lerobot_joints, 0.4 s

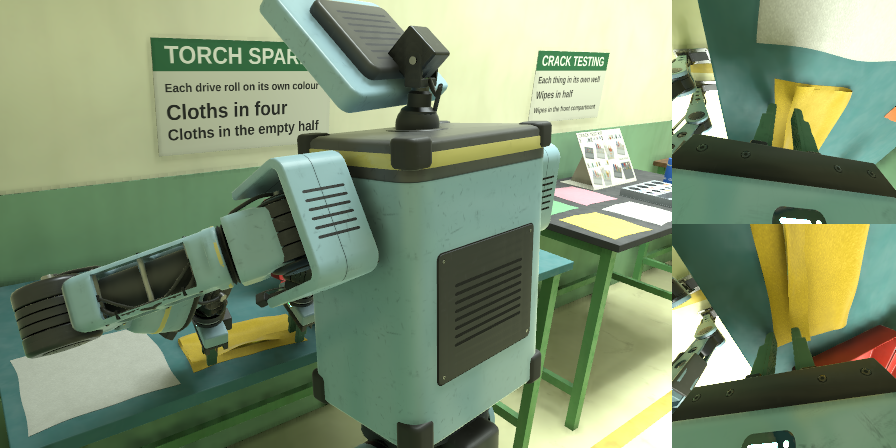R joints 97 -6 -124 107 -115 75 39, 310 16 25, 32 -16 -93, 94 -9 34, 22. L joints 63 60 -90 129 -139 65 157, 343 219 29, 32 -15 -93, 93 -16 34, 22. Torso joints 518. Base. Camera -565 664 665, 72 -62 -32, -64 -76 4
{"right_j1.pos": 96.6, "right_j2.pos": -5.9, "right_j3.pos": -124.2, "right_j4.pos": 107.3, "right_j5.pos": -115.0, "right_j6.pos": 75.4, "right_j7.pos": 38.5, "right_grip.pos": 20, "left_j1.pos": 62.7, "left_j2.pos": 60.4, "left_j3.pos": -89.6, "left_j4.pos": 129.3, "left_j5.pos": -139.3, "left_j6.pos": 65.0, "left_j7.pos": 156.9, "left_grip.pos": 20, "t1.pos": 517.6, "forward.pos": 0.0, "left.pos": 0.0, "turn_left.pos": 0.0}

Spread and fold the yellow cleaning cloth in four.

{"right_j1.pos": 98.6, "right_j2.pos": -2.9, "right_j3.pos": -119.8, "right_j4.pos": 108.1, "right_j5.pos": -107.2, "right_j6.pos": 74.7, "right_j7.pos": 32.0, "right_grip.pos": 20, "left_j1.pos": 66.8, "left_j2.pos": 60.1, "left_j3.pos": -87.4, "left_j4.pos": 129.3, "left_j5.pos": -126.5, "left_j6.pos": 69.8, "left_j7.pos": 153.1, "left_grip.pos": 20, "t1.pos": 517.6, "forward.pos": 0.0, "left.pos": 0.0, "turn_left.pos": 0.0}
